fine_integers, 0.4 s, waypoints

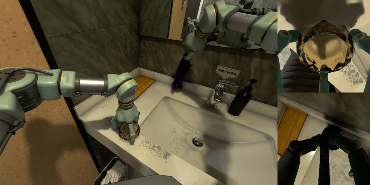R 722 -386 274, 59 -3 -81, -64 -63 -45, 5, tips 0 -7 148, 9 9 148, -10 8 147. L 471 -31 34, 0 0 -100, 66 -75 0, 94, tips 0 56 147, 45 -25 147, -50 -28 147. Base. Head -10 36. Camera 113 -17 504, 79 -14 -59, -17 -98 0
72184,-38634,27403,-24948,12110,-8312,515,0,-680,14813,879,868,14848,-1001,760,14750,47055,-3104,3440,29404,11011,-39,9393,0,5615,14691,4476,-2494,14671,-5007,-2828,14687,0,0,0,-1738,6279

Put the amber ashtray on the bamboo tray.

72247,-38542,27289,-24951,12104,-8319,0,0,642,14102,-533,-316,13943,294,-244,13970,47071,-3114,3399,29404,11002,-69,7921,0,3870,14577,2013,-1153,14169,-2419,-1368,14364,2,10,8,-1572,6330
